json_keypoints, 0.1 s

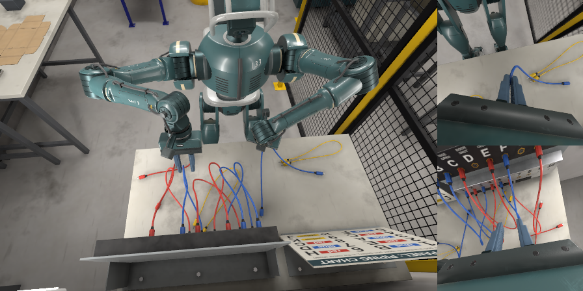R 477 -201 288, 35 0 -94, -1 -100 0, 28. L 330 86 143, -34 22 -92, 45 89 5, 5. Base. Camera 750 -108 887, -49 1 -87, 7 100 -2
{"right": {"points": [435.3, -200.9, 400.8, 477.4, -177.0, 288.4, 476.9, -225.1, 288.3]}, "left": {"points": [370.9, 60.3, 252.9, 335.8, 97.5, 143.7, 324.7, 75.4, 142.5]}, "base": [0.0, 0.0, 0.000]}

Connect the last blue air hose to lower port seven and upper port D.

{"right": {"points": [435.1, -201.0, 400.8, 477.2, -177.1, 288.4, 476.7, -225.2, 288.3]}, "left": {"points": [357.1, 48.3, 204.9, 316.2, 83.4, 97.2, 307.2, 65.5, 96.6]}, "base": [0.1, 0.0, 0.000]}
